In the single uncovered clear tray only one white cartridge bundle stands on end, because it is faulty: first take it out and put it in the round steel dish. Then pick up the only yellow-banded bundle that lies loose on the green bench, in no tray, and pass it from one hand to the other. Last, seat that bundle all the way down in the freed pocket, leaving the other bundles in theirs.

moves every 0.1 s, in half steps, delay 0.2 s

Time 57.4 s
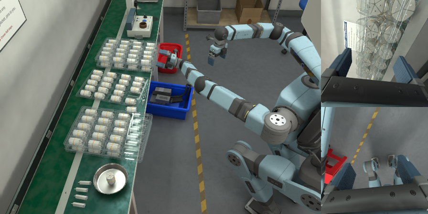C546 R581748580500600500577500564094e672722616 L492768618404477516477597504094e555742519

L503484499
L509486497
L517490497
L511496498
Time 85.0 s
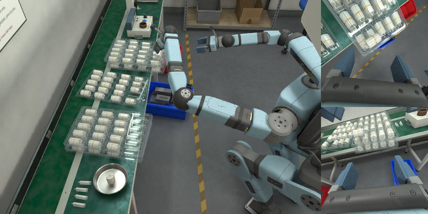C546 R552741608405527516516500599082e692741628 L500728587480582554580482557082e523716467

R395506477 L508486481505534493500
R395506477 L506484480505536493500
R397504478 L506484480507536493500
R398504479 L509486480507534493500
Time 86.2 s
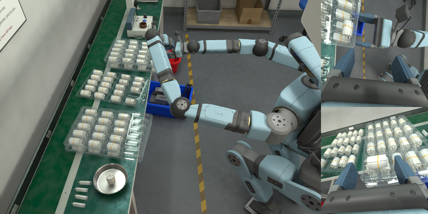C546 R502743597405527516516500599082e646735592 L506717574540572557592466479082e521724462

L507484478505534493500
L506484477506532495500
L505488479505528496500
L505492486502522497500
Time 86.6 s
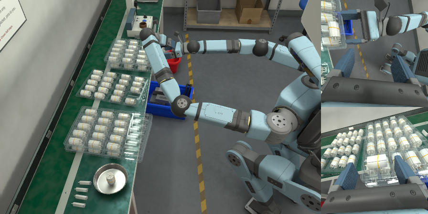C546 R502743597405527516516500599082e646735592 L507713568558567547581463454082e521724465

L503494492502514497500
hold
hold
hold
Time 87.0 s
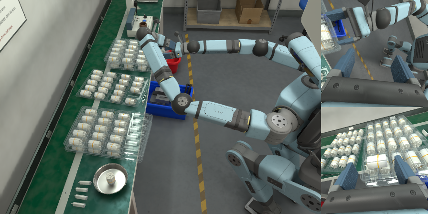C546 R502743597405527516516500599082e646735592 L508711565567564539570463439082e522724468

R483512503
R467524506
R463528504
R469522506
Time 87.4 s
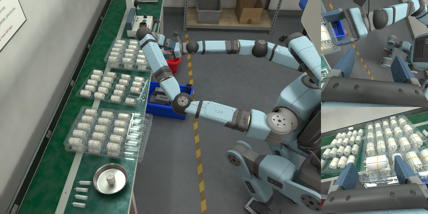C546 R500745598405527516516500599082e645735590 L508711565567564539570463439082e522724468

R483512503
hold
R499500502
hold
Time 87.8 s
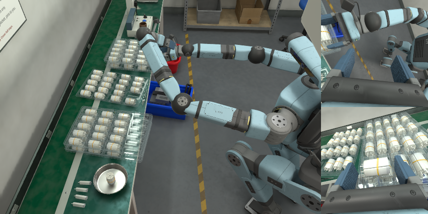C546 R495749599405527515516500599082e638737578 L508711565567564539570463439082e522724468

hold
R500500500500502500460
R500500500500500500460
R500500500500500500460
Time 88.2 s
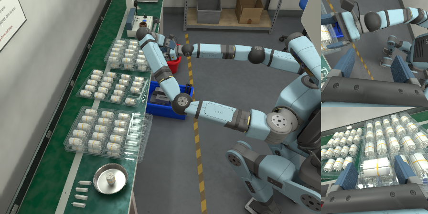C546 R495749599405527516516500599082e638737578 L508711565567564539570463439082e522724468

R500500500500500500490
R500500500500500500490
R500500500500500500490
hold
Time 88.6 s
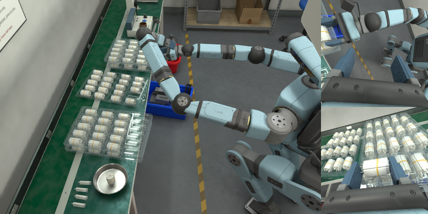C546 R495749599405527516517500599061e638737577 L508711565567564539570463439082e522724468

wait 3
R500476500 L506504502
R503452499499500502500 L514506505503500499500
R518440495495492507500 L517508507506502499500
R534444492491486513500 L520510509507502497500
R548464489486480520500 L524514514507502497500
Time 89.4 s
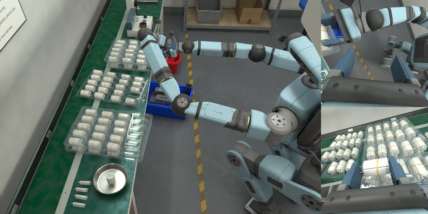C546 R495742598405526515516501599061e638734578 L510712566567563539570464439082e522725468

R555484484487476523500e562532586 L527514514507500497500
R557494483487476523500e562532576 L531514514508500496500e496516488
R556494482484476523500e558482564 L533516515509502494500e498506489
R553494483485478521500e551428549 L530516513509502497500e495522497
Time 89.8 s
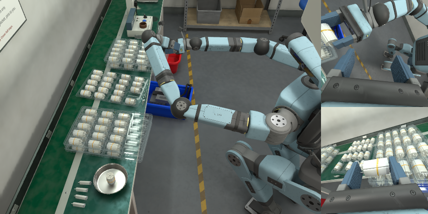C546 R506735596401513499500511599061e650736596 L516715569569559542569466436082e521729467

R551496486488480518500e545434538 L528516512508502498500e497530498
R553500486488478518500e540466534 L530516513508502496500e497526498
R558498486486476520500 L535514516508502496500e499520497
R561494486485476521500 L535518516509502497500e500524500
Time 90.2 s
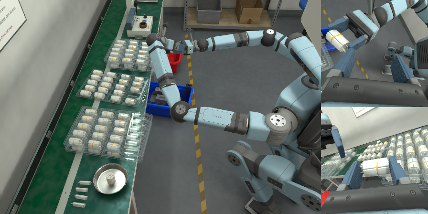C546 R517734593402496483482520596061e661728608 L523719572571555545567468433082e521734465

R559494485484476523500 L533518515511502495500e499522497
R559496485484476523500 L530516516509502497500e501520498
R561494486486476524500 L527514514509502497500
R561492486487476523500 L527512511508502496500
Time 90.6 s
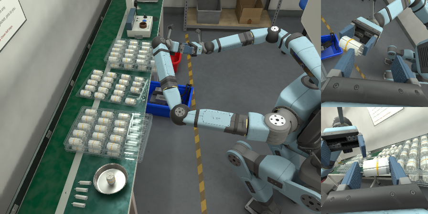C546 R530732590408477467462526589061e670727615 L530723575573549547565471430082e521739465

R558496486485476521500 L522514510504502498500
R551496489486478520500 L516508509504500498500
R540496491491484516500 L513506506504500498500
R524498493495490511500 L508504503
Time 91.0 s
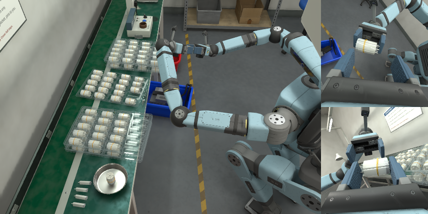C546 R543731587420459456443527578061e677730620 L536725578575545549564473428082e521743465

hold
R503500499
R500500500
hold
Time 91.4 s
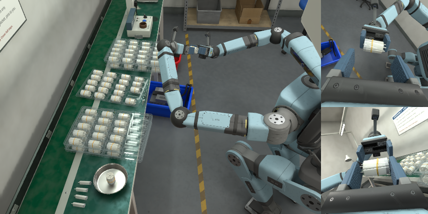C546 R547731586426453453437526573061e679733621 L537726579575544549563474427082e521744465

hold
L512506508
L523512516
L530518520
L530518520502500501500e502502511
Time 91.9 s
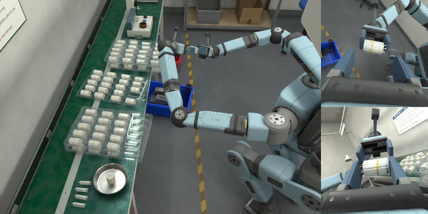C546 R547731586426453453437526573061e679733621 L539727580575544549563474427082e521744466

L526516518
L521510515
L514506507
hold
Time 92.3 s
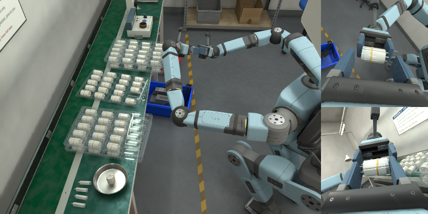C546 R547731586426453453437526573061e679733621 L545730584575544550563475427082e522746468

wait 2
L500500500500500500460
L500500500500500500460
L500500500500500500460
L500500500500500500460
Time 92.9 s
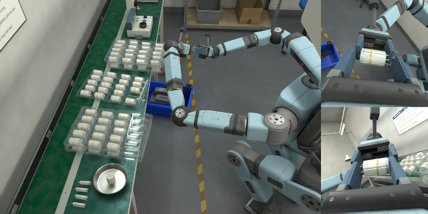C546 R547731586426453453437526573061e679733622 L546731584575544550563475427082e522746469

R500500500 L500500500500502500460
L500500500500500500490
R500500500500498500500 L500500500500500500490
L500500500500500500490
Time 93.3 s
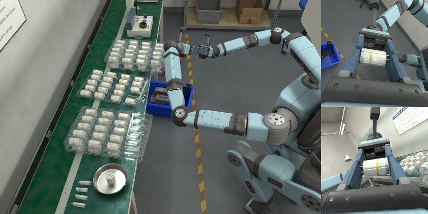C546 R547731586426453453437526573061e679733622 L546731584575544549563475427061e522746469

L500500500
hold
hold
hold
hold
R500500500500500500521
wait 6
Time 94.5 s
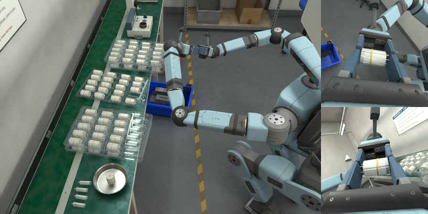C546 R547731586426453452437526573061e679733621 L546731585575544550563475427061e522746469

hold
hold
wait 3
R509506504 L490496493
R526516515 L469490481496500502500
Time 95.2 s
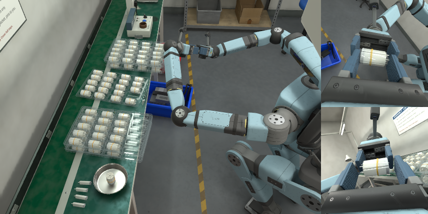C546 R547731586426453452437526573082e679733621 L546731584575544549563475427061e522746469

R539530532501502498500 L447496468492496509500
R546544546503506495500e550504527 L427514458484492516500e488474468
R527548542508512488500 L413526453479490520500e489470463
R490538532511520483500 L410532451477488523500e490472469
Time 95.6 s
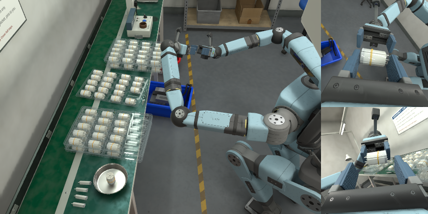C546 R552734589425453453437526573082e684735624 L540730581573548549565474428061e521745466

R461530522515524481500 L410536451476488525500e493474468
R450526519515526481500 L410536451474488524500e495474472
R450524519514526480500 L410534451474488524500e495474479
R452526518515526479500 L410536451475488526500e497476479
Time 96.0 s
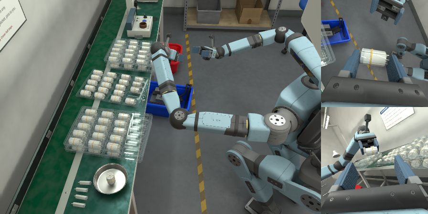C546 R552743597415466460451526583082e688735626 L520737570559567545575475439061e519739458

R452526518515526479500 L410534451475488526500
R452526518514526480500 L410534451476488525500
R454522507512520482500e475584480 L420530457478488521500
R464514500510514485500e483640469 L440524467482492516500
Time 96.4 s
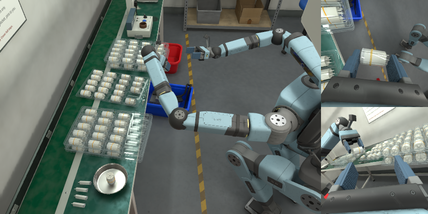C546 R541749601405483475472522594082e683737624 L500744559541584535584479451061e519734454

R478512514508514488500e485652458 L455516474485494514500
R483516525507514490500e481620450 L457514478488494514500
R475518522510516490500e468588444 L447520471485492514500
R462522520512522486500e456560441 L429528459480490518500
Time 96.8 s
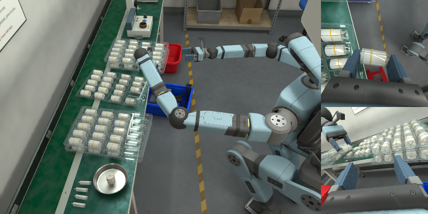C546 R533752603401496487486516598082e678762617 L485750550528593525590484460061e518731453

R455526523512526482500e450530446 L415530451477490523500
R455524520512526482500e450506456 L413530450476488525500
R463520516511522483500e458492466 L424524458480490523500
R472514510509516487500e468488476 L442520468484492516500
